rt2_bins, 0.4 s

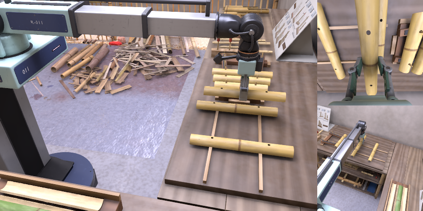R 914 42 133, 0 -1 -100, 0 100 -1, 41. Camera 889 -838 670, -25 79 -56, 96 26 -6

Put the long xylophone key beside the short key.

0 126 206 127 128 128 128 173
